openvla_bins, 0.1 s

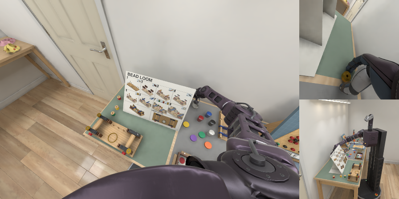R 280 1 796, 0 57 82, -66 -62 43, 38, tips 13 14 104, 20 64 105, 5 65 105, -8 34 55, -18 34 49. Base. Head -8 55. Camera 667, 0 -57 -82

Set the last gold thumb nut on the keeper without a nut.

128 128 128 128 128 128 115 128 130 128 128 126 128 128 126 128 128 128 128 128 128 128 128 128 128 128 128
